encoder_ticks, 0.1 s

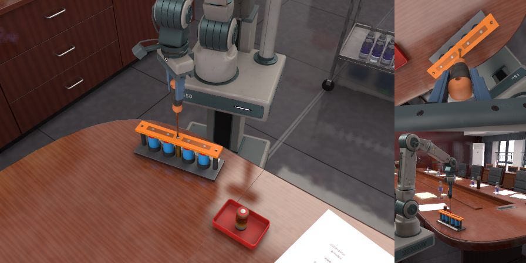R joints -1 0 0 116 -1 64 -138, 432 2 1029, 0 -1 -100, -66 -75 1, 32. Torso joints 442. Camera 1170 320 1682, -67 -23 -71, -33 94 0
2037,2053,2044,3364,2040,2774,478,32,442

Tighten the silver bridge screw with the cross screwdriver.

2036,2057,2043,3368,2040,2768,680,22,442
